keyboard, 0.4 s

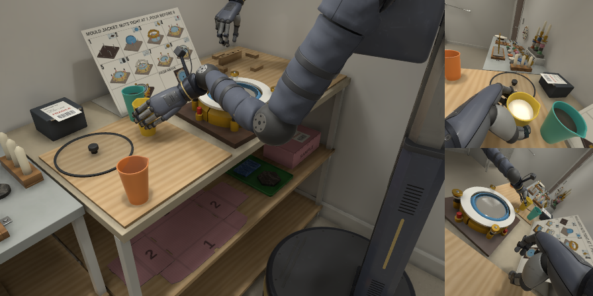R 27 423 1338, 0 100 0, -61 0 -79, 40, tips 14 19 124, 24 74 125, 6 75 125, -10 40 66, -21 39 60. L -231 511 948, -62 64 45, 60 0 80, 56, tips 16 -14 124, 21 -86 126, 4 -85 125, -13 -81 122, -28 -83 109. Base. Camera 1396, 0 56 83, 100 1 0

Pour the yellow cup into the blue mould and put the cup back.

L> r5 x17 index 0 1 -1 middle 0 1 0 ring 0 1 0
